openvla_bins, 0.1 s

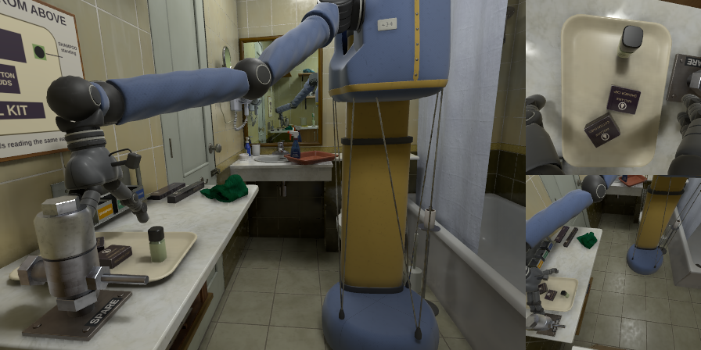R -276 124 539, 19 97 15, -8 17 -98, 152, tips 0 -115 159, 15 115 162, -15 116 162. Base. Camera 254, -4 -98 -21

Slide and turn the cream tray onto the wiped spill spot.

128 135 130 129 128 127 255 128 128 128 128 128 128 128 127 129 128 128 128
